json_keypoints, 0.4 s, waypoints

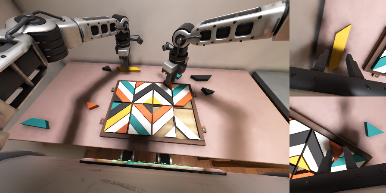R 467 -100 59, 0 0 -100, 69 -72 0, 29. L 597 145 45, 0 0 -100, -100 -7 0, 45. Base. Head 4 55. Camera 112 5 415, 57 4 -82, 7 -100 0
{"right": {"points": [467.1, -100.0, 179.4, 449.9, -82.7, 59.4, 484.0, -118.2, 59.5]}, "left": {"points": [597.4, 144.6, 165.0, 564.4, 142.3, 45.2, 629.5, 146.7, 44.9]}, "base": [0.0, 0.0, 0.000], "head": [0.070, 0.959]}

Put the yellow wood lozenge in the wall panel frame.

{"right": {"points": [466.0, -98.9, 170.3, 458.9, -92.1, 50.3, 472.8, -106.6, 50.3]}, "left": {"points": [597.3, 142.9, 155.4, 564.5, 140.6, 35.5, 629.5, 144.9, 35.3]}, "base": [0.0, 0.1, 0.000], "head": [0.069, 0.958]}
